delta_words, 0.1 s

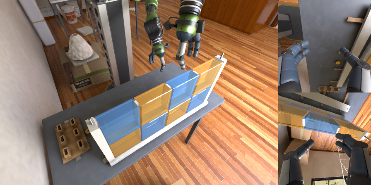R 164 295 424, 21 98 -3, 59 -10 80, 57, tips 0 -38 145, 12 37 147, -12 37 147. L 96 553 730, -2 100 2, 53 3 -85, 81, tips 0 50 145, 12 -49 147, -12 -48 146. Base. Camera 706, -2 74 67, 100 3 0

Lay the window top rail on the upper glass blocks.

R down 1 near 2 tipaway 0 open 1t500500500i500500500m500500500 L near 1 tipaway 0 open 1t500500500i500500500m500500500 B514475500
